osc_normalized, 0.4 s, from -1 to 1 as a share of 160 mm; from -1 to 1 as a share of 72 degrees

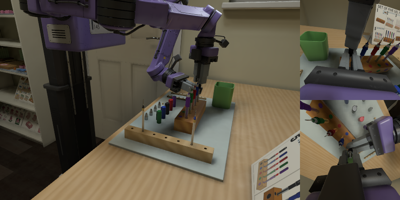R 532 17 140, 0 0 -100, -82 57 0, 20. L 528 19 94, 93 -29 -21, -30 -95 0, 12. Base. Camera 630 -701 333, -36 86 -37, 92 39 2

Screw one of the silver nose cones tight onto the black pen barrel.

[-0.003, 0.002, 0.003, 0.000, -0.001, 0.028, 0.58, 0.000, 0.000, 0.000, 0.000, 0.000, 0.000, 1.00, 0.000, 0.000, 0.000]
